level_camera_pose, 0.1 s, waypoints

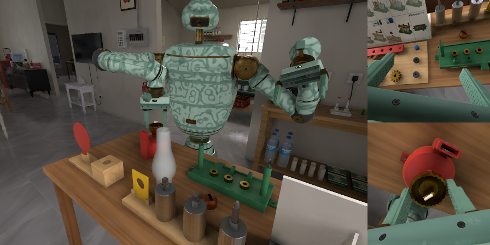R -107 272 703, 0 100 0, -100 0 -4, 59. L 342 112 540, -36 64 -68, -64 36 68, 110. Base. Camera 1196, 1 35 94, 100 -2 0
R473568426500600500400500496059 L586528385464564432436536568110 B500500500

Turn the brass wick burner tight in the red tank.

R473568426501600500410501543049 L585528385
